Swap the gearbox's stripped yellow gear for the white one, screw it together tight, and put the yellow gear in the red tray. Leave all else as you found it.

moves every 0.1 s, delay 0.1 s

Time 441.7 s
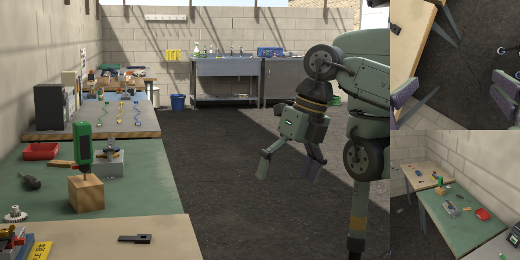C512 R545571466473596507583519553120e636545422

hold
R500497500
R500490500e500491500
R500483500e500483500
R500480500e500479500
R500484500e501482500
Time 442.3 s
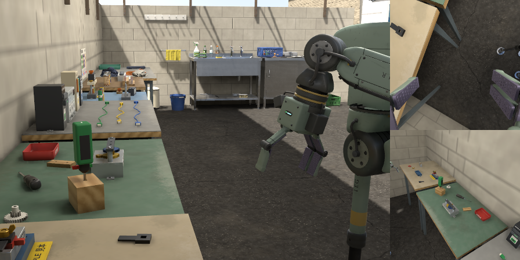C512 R545566466473596507583519553120e636541423

R500491500
hold
hold
hold
hold
R489496509497509503500
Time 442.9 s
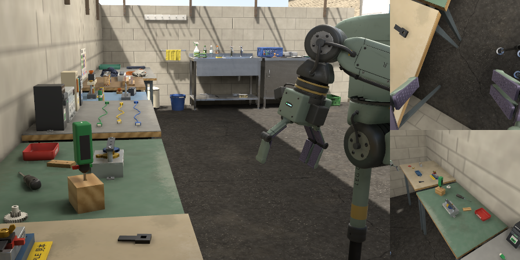C512 R545562466473596507583519553120e636537423

R478493519494520506500
R471491527492526507500
R468489532490530509500
R468488534489531509500
R469488537489531509500
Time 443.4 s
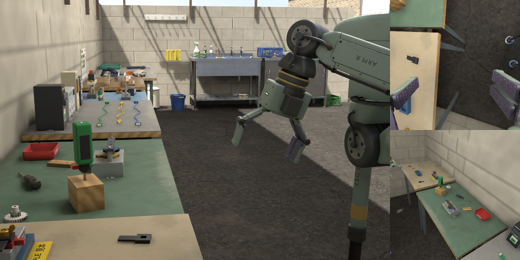C512 R532558478465593506593534511120e614533419

R471489540489530510500
R474489542488529510500
R476488545487529510500
R478488549485530510500
R482489551485529510500e445489518
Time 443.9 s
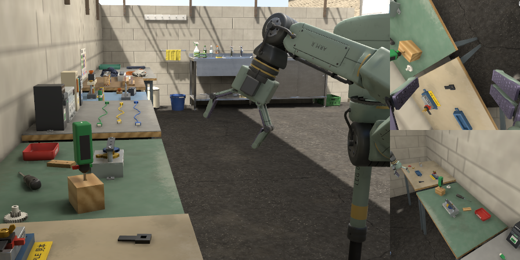C512 R517552501453588508575544451120e588524424

R486489551485528510500e438498522
R489489552484527510500e441496528
R492490553484526510500e447492534
R497489554484525510500e452489539
R500489555483525510500e454489544
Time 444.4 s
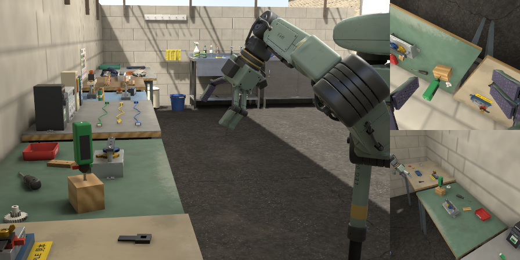C512 R511546530443581509531531410120e557520441

R502490554483524510500e460488548
R504490552483523509500e465490549
R505491544486519508500e472494543
R504494533489514506500e483493533
R502497517494507503500
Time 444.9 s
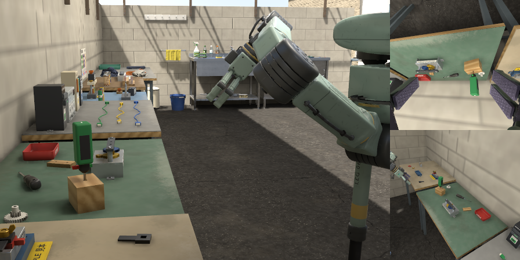C512 R512540557434574510488503401120e540515465

R501499505
hold
R500500500
hold
B501498500
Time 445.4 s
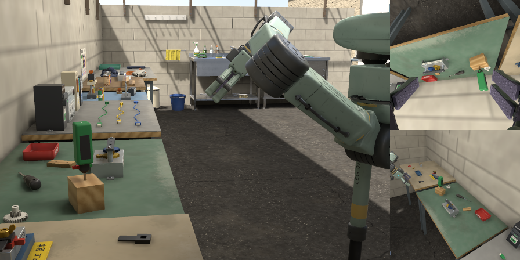C512 R513540560433574510485500401120e540514466

B502494500
B504489500
B506485500
B507481500
B508477500
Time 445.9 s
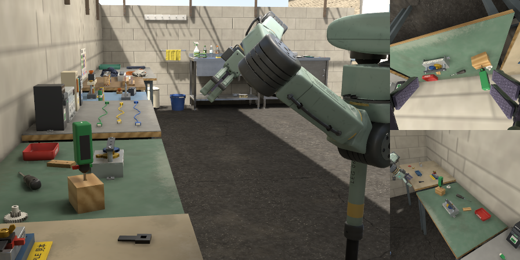C512 R508540564433574510485500401120e535514470

B510473500
B511470500
B512467500
B513464500
B514461500
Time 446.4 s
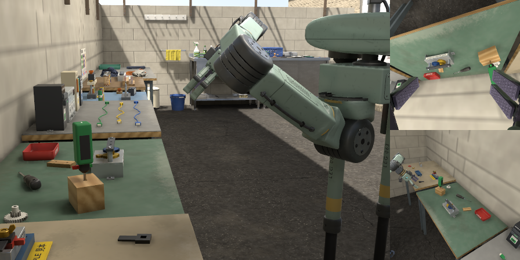C512 R495540576433574510485500401120e521514483

B515459500
B515458500
B516457500
B516457500
B515457500
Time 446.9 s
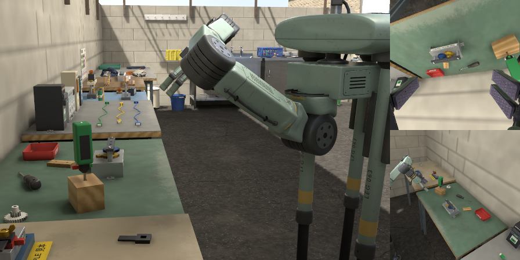C512 R476540593433574510485500401120e503514499

B515457500
B515457500
B515458501
B515461501
B514462500
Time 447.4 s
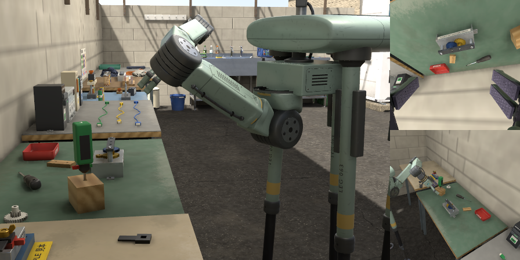C512 R460540607433574510485500401120e489514513

B513465499
B512467500
B511470500
B509474500
B508479500
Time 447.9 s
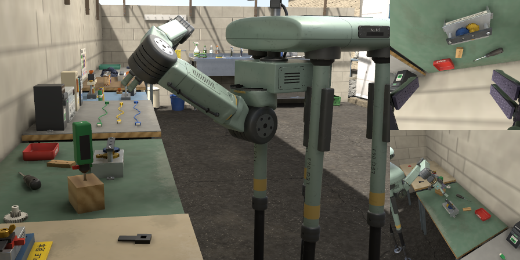C512 R445540621433574510485500401120e474514526

B506483500
B505486500
B504490500
B502495500
hold
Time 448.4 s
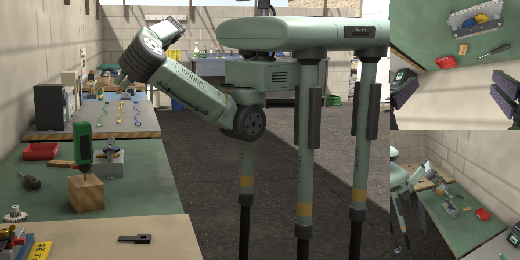C512 R439540626433574510485500401120e467514532

hold
hold
hold
R497501487503491498460
R495502472507481495460
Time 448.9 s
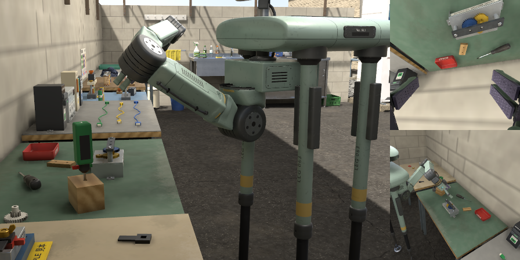C512 R439540626433574510486501401120e467514533

R493503462509475494460
R492504458510472493460
R492504456510470492460
R493504456510471492500e511507480
R492504455510470492500
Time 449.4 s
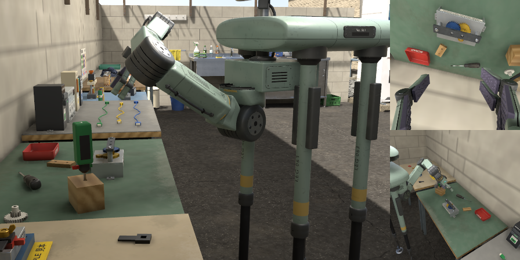C512 R436542604443582492536517408086e472515523

R492504455510470492500
R492504457509470493500
R493504457509470493500
R493504456510470492500
R492504456510471492500e521501482
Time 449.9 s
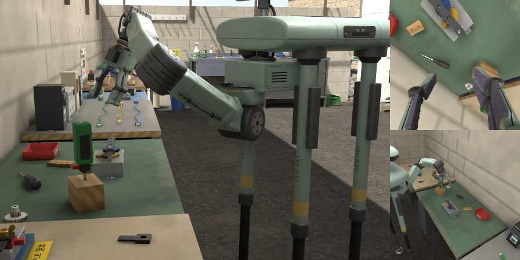C512 R431544580463591482582523447069e480519511

R492504457510471493500e526495484
R493503457510470493500e523498485
R493503457510470493500
R492504456510470493500
R492504457510471493500
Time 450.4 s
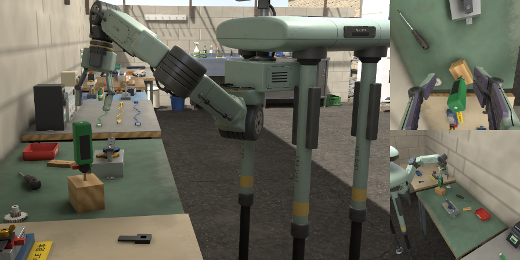C512 R427546556486598487599514504069e491520502

R492504459510471493500
R493503466508476494500
R495502474505482495500
R498501486503490498500
hold
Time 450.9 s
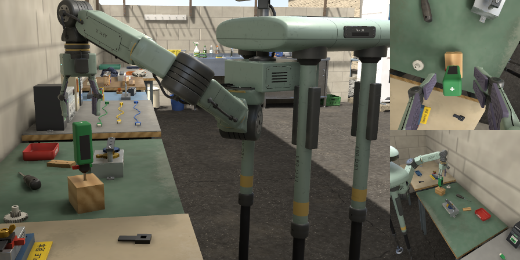C512 R424548538501600500588499547069e496523498

hold
hold
R501515495
R503532490
R505543486e518510487
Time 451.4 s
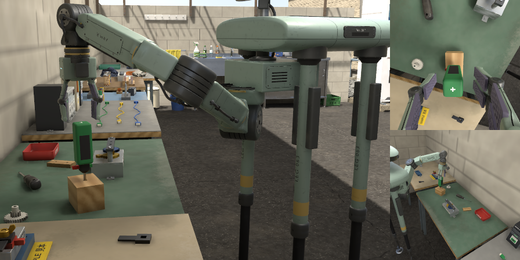C512 R425552536500600500588500547069e497525497

R507546486500500500487e521509487
R506539490e514513489
R503530495500500500460
R500517499500500500460
R500506499500500500460
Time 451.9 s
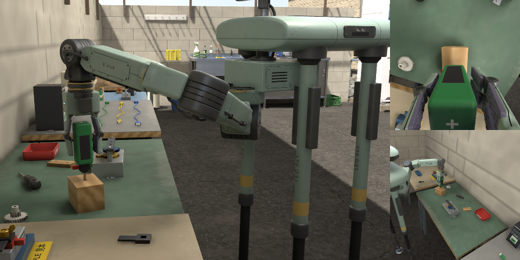C512 R427573531500600500588500548050e505533490

R500500500500500500460
R500500500500500500460
R500500500500500500490
R500500500500500500490
R500500500500500500490
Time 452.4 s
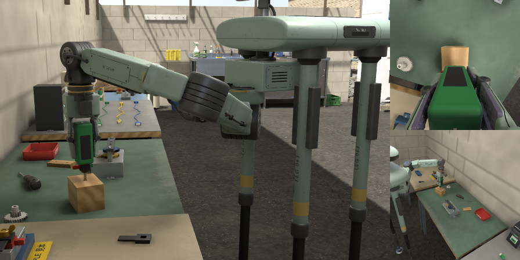C512 R427573531500600500588500548042e505533490

hold
hold
R500484500
R500468500
R500457501
R501456504500500499500
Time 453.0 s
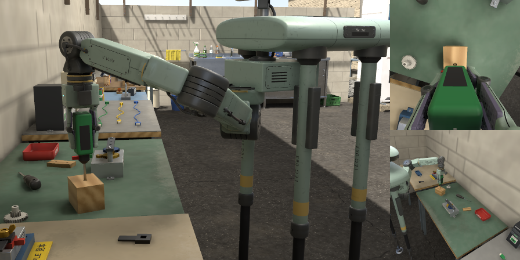C512 R427564531500600500588500548042e504530491

R502467518501503497500
R505483535502505494500
R506497547502506492500
R507504552503507490500
R508507554503508490500
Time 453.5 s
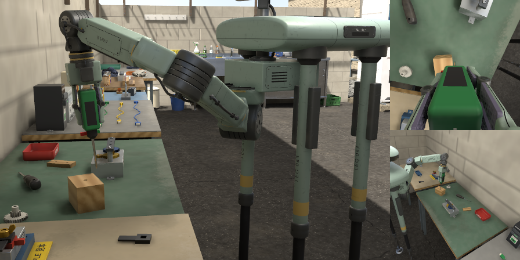C512 R429554550512599503591488539042e493522500

R508507555504508490500
R508507555504507491500
R508507555504507491500
R508506554504507490500
R507507554504507490500
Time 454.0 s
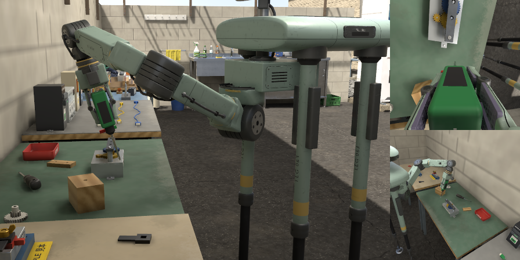C512 R434558580531595506592469525042e475523513

R507509553504507491500
R508513550503507492500
R508522534502505494500
R507531519
R501528506501501499500
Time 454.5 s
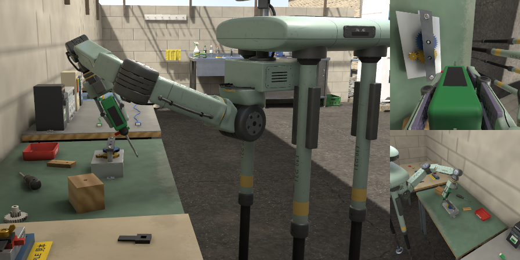C512 R437567601543590505589456514042e463527525

R495518500
R492510498
R492505498
R495501499
R497500499
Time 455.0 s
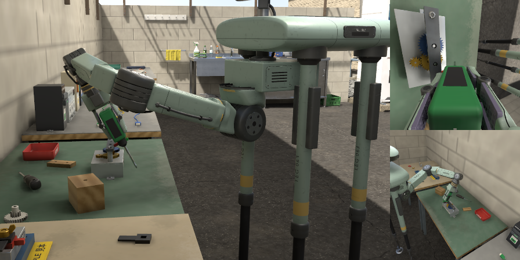C512 R435575601544589506589455513042e460533526

hold
hold
hold
R499500500
R497500500
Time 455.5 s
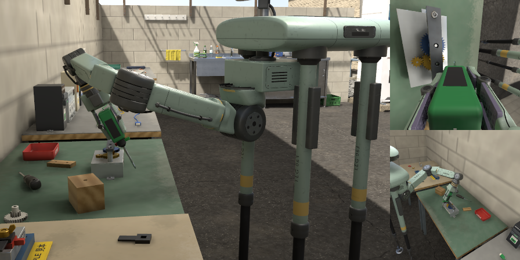C512 R434575601544590506589456513042e461533525

R497500500
hold
hold
R508490499500500501500e507490496
R513479497500500504500
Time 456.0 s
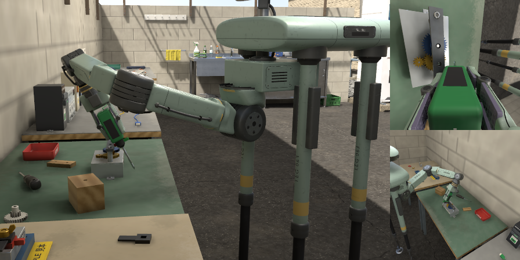C512 R435574601543590506589456513042e461532525

R508463492499500508500
R499453487498500511500
R495448484498500514500
R495453485498500515500
R493467489497500516500
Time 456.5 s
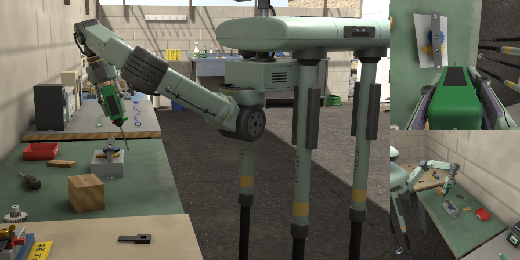C512 R435551594522597503596478514042e472517522

R491484495497500517500
R493499498497500514500
R495505499498500510500e502503494
R497505500
hold
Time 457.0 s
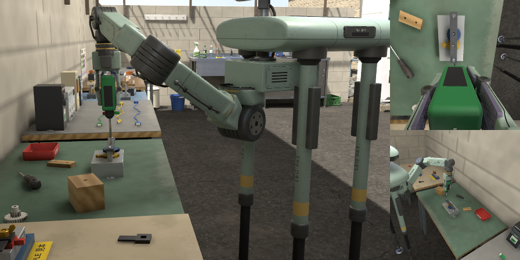C512 R432548593501600499599500515042e476514520

hold
hold
R500499499
R499499499
R499499499
hold
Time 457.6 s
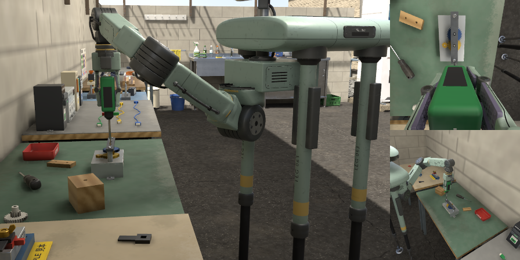C512 R432549593501600499599499515042e475515519

hold
R500502500
R500506500
R500509500
R501509500
R500508500
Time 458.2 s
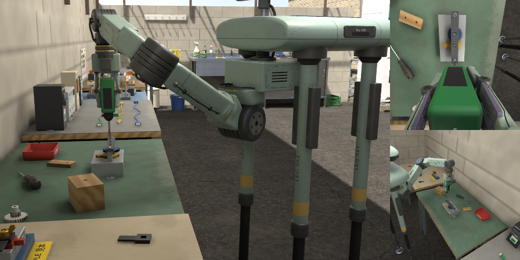C512 R432550593500600499599500515042e475515519

hold
R498507498
R499507498
hold
R501506499
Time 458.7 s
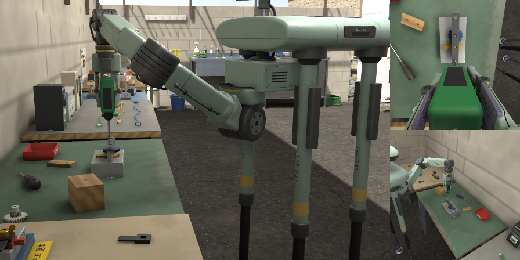C512 R431550593499600501599501515042e476516518

hold
hold
hold
hold
hold
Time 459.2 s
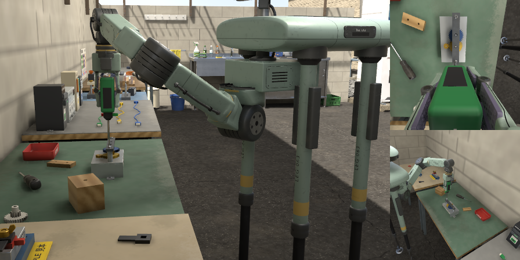C512 R432549593499600499599501515042e475515519

hold
R499507498
R501507498
hold
R499507500
